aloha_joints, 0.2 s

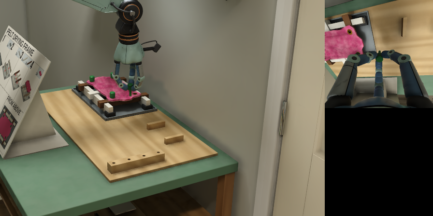R joints 8 51 59 7 62 119, 667 -69 130, 8 9 -99, -64 -76 -12, 12, tips 0 -13 146, 13 8 146, -12 7 146. Torso joints 319. Base. Camera -61 -1477 732, 47 79 -39, 86 -51 3
[0.139, 0.895, 1.032, 0.122, 1.079, 2.079, 0.09, 0.000, -0.013, 0.146, 0.013, 0.008, 0.146, -0.012, 0.007, 0.146, 0.319, 0.000, 0.000, 0.000]

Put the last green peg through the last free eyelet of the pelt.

[0.066, 0.974, 0.873, 0.097, 1.130, 2.300, 0.00, 0.000, -0.004, 0.142, 0.002, 0.001, 0.140, -0.002, 0.001, 0.140, 0.319, 0.000, 0.000, 0.000]
